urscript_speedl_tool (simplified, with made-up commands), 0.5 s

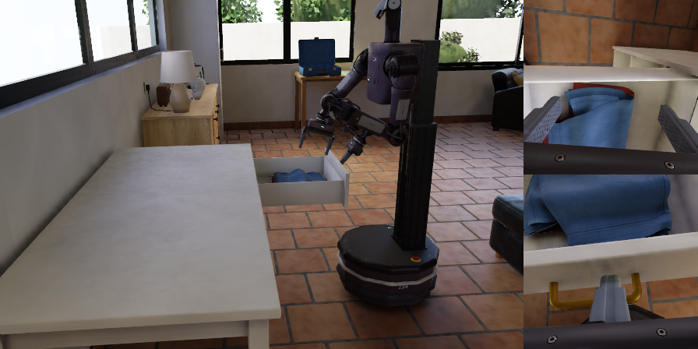R 385 655 2168, -61 79 -4, -4 1 100, 0. L 217 514 1917, -29 96 -2, -95 -30 -6, 110. Base. Camera 771, -1 31 95, 100 2 0

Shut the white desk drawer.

right: speedl(in_tool([0.032, -0.001, 0.025, 0.00, 0.05, -0.01]), a=5)
right: rq_move(255)
left: speedl(in_tool([0.000, -0.001, -0.001, 0.00, 0.00, 0.00]), a=5)
left: rq_move(0)
set_base([0.000, 0.000, 0.000])
